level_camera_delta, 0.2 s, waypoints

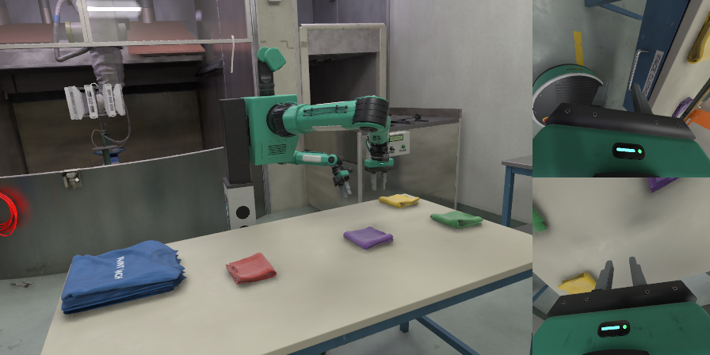R 451 433 1474, -1 100 0, -99 -1 -17, 30. L 402 582 1877, 20 81 -55, 28 -58 -77, 40. Base. Camera 1383, -2 23 97, 100 7 0

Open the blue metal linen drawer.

L502523471487499495500 B500500500
